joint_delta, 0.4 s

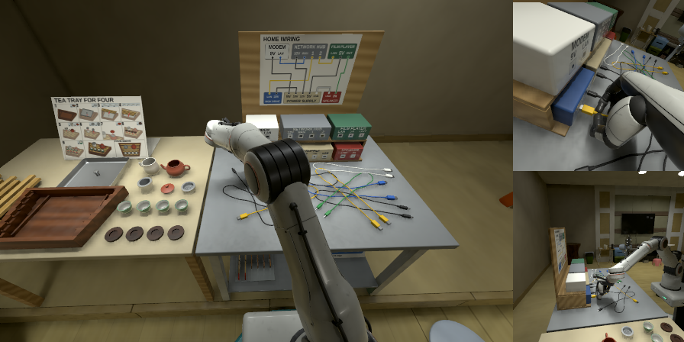R joints -24 41 74 -68 87 112, 751 133 29, 31 -1 -95, -2 -100 0, 0, tips 25 55 154, 27 76 157, 9 62 98, -14 57 88, -30 57 79. Torso joints 378. Base. Head -2 42. Camera 25 155 651, 74 -3 -67, -3 -100 0

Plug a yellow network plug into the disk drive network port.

R504514476499507487501t501508497i501492496m500500494r500502494l500501496 B500500500
